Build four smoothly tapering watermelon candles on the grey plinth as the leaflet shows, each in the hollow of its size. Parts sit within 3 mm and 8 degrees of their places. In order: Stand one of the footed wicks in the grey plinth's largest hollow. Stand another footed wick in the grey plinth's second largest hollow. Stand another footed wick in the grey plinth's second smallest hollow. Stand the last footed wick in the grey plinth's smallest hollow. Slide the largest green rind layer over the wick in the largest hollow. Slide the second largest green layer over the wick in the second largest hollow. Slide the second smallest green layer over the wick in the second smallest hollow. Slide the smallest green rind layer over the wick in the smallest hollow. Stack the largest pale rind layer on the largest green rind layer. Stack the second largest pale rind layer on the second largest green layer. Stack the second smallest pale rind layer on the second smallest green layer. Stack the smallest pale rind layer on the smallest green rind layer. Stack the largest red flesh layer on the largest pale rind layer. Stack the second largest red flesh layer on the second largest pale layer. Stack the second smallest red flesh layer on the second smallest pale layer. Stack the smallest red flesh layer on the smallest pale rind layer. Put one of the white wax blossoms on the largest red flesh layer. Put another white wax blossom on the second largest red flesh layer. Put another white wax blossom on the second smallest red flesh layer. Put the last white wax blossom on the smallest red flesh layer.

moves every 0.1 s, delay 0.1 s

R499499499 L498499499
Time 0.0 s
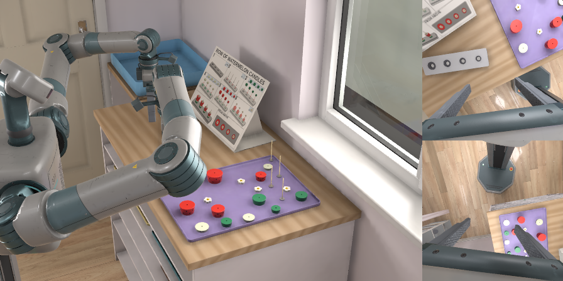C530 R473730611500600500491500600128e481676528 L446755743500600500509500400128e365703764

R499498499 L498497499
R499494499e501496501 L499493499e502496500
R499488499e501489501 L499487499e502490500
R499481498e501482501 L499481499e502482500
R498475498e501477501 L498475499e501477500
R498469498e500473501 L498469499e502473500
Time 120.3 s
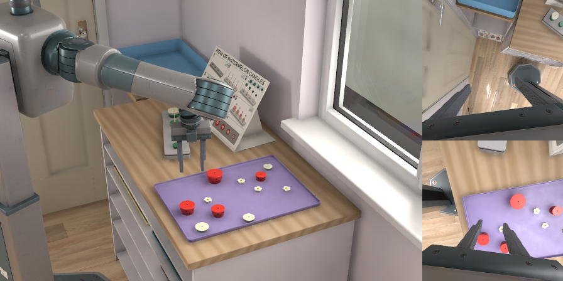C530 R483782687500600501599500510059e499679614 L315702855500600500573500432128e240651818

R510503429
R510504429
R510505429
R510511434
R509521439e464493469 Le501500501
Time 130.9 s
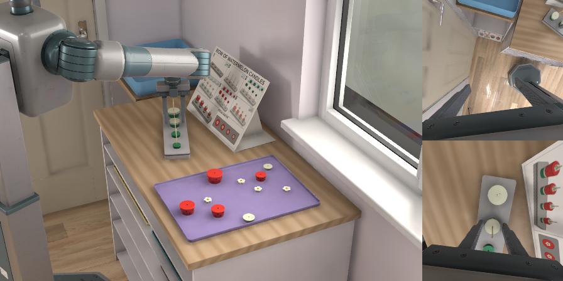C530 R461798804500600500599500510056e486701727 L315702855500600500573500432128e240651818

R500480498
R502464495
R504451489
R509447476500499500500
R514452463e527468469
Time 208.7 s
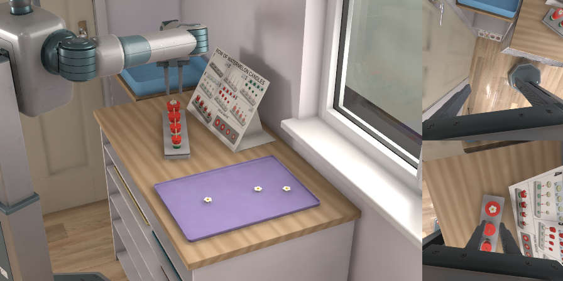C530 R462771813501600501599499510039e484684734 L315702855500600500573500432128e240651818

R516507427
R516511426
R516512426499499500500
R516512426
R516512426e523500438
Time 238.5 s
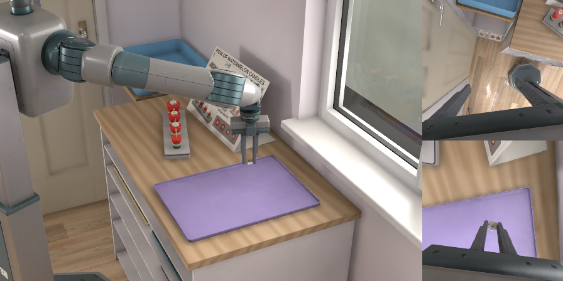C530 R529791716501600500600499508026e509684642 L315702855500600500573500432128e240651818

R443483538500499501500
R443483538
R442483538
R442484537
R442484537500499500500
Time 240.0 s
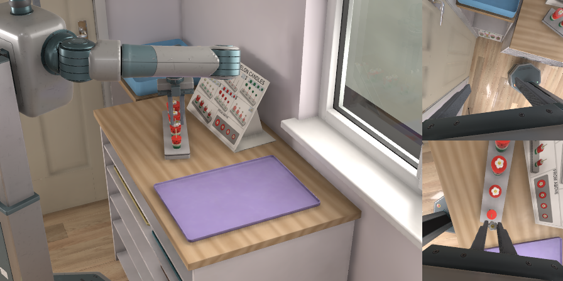C530 R466775758500600500600500509026e509683687 L315702855500600500573500432128e240651818

R497505500
hold
hold
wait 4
R501499497
hold
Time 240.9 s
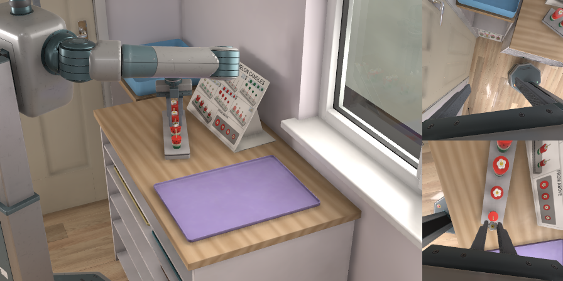C530 R465776758500600500600500509026e508685688 L315702855500600500573500432128e240651818

hold
hold
hold
R500504504
R499508508
R499514509
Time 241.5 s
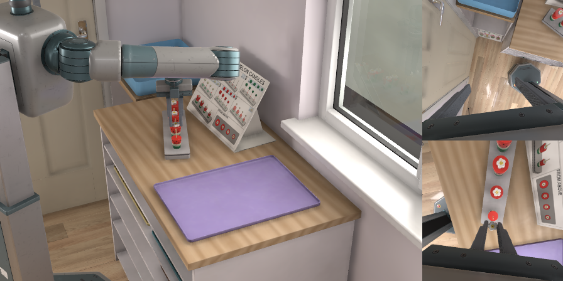C530 R465777758500600500600500509026e508685688 L315702855500600500573500432128e240651818

R499517506
R500522502
R500525500
R500525499
R500522499
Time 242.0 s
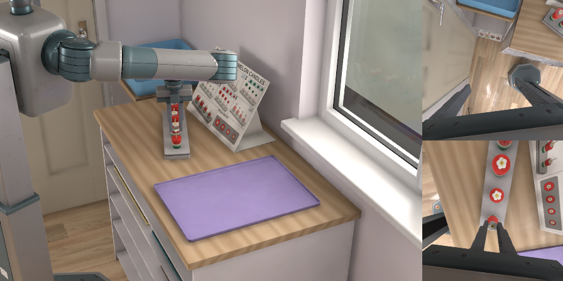C530 R465784761500600500600500509026e506690691 L315702855500600500573500432128e240651818

R500516499
R500510499
R500505498
hold
hold
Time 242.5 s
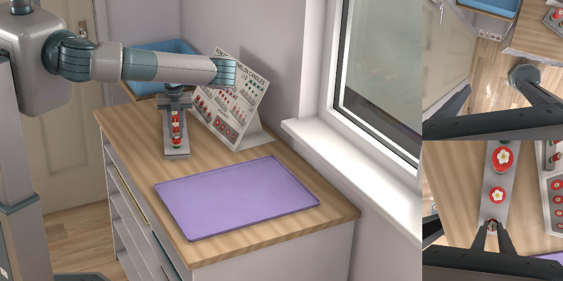C530 R465791761500600500600500509026e505694692 L315702855500600500573500432128e240651818

hold
R500500499500500500513
hold
hold
hold
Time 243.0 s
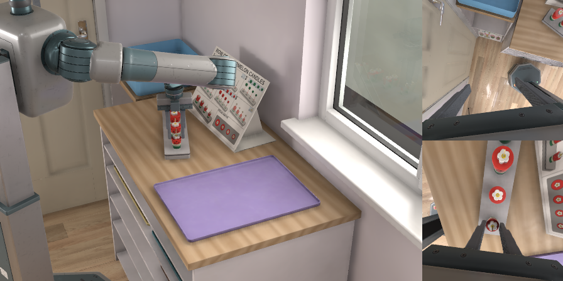C530 R465791761500600500600500509039e505694692 L315702855500600500573500432128e240651818

R500498498
R500490498
R500478498501500500533
R500461499e505476498
R500449499500501500540e506469498
R500441499500501500517e506464498
R500441498e505465497
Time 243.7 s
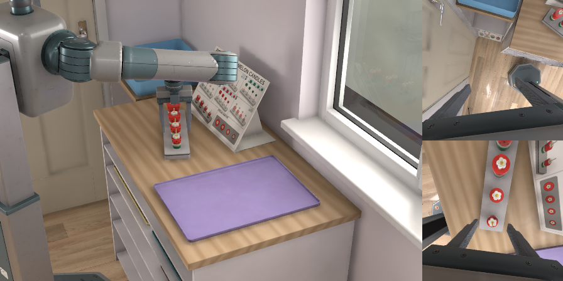C530 R465779761500600501600500509090e508685690 L315702855500600500573500432128e240651818

R499449498
R500460498
R500474498
R500483498
R500490498
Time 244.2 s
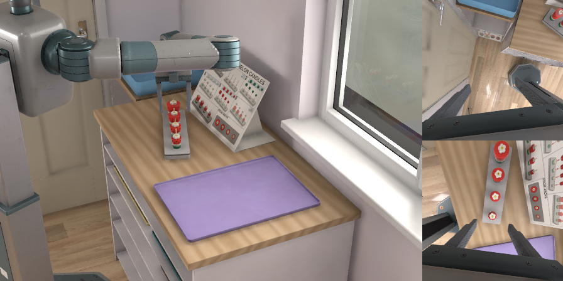C530 R465762761500600501600500508089e509677689 L315702855500600500573500432128e240651818

hold
hold
hold
hold
hold
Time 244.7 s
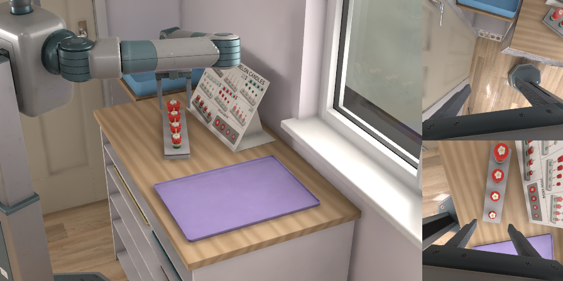C530 R465759761500600501600500508089e509675689 L315702855500600500573500432128e240651818

hold
hold
hold
hold
hold
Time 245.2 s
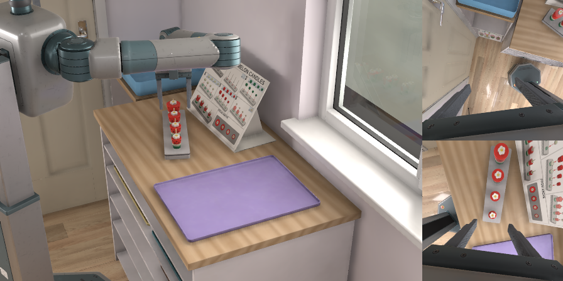C530 R465759761500600501600500508089e509675689 L315702855500600500573500432128e240651818

done
